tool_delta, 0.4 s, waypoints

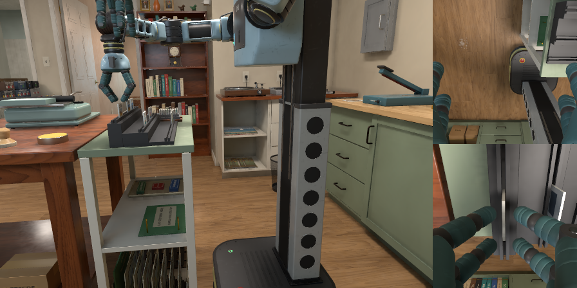R -311 65 909, 0 100 0, 99 0 10, 16, tips 19 -16 131, 19 16 131, -19 16 131, -19 -16 131. L -215 -108 675, 0 100 0, -10 0 99, 112, tips 19 66 131, 19 -66 131, -19 -66 131, -19 66 131. Base. Camera 1005, -1 24 97, 100 2 0

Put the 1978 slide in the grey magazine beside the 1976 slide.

R502500501500500500501t500500500i500500499m500500500r500500499 L500500500500500500500 B500500500
